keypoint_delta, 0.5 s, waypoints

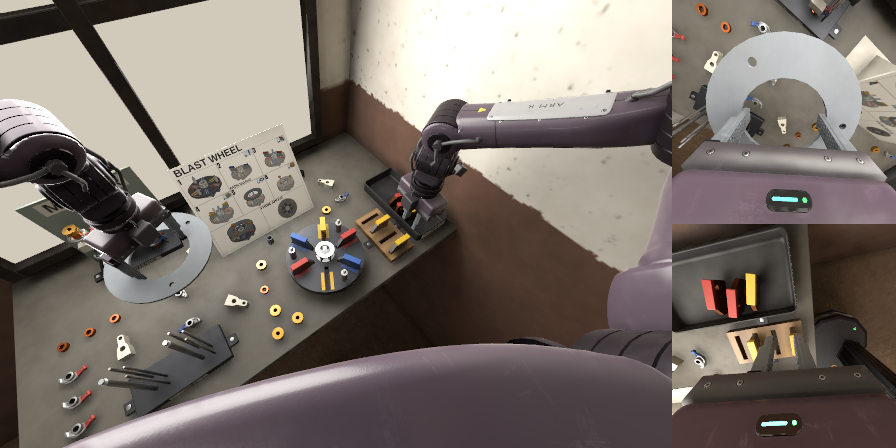R 197 575 406, 0 100 1, 50 0 -86, 27. L -356 487 260, 0 100 0, 41 0 91, 96. Base. Camera 1477, 0 83 56, 100 0 0

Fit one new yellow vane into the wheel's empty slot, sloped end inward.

R482545469497500496504499501 L500498500506499513494499489 B500500500
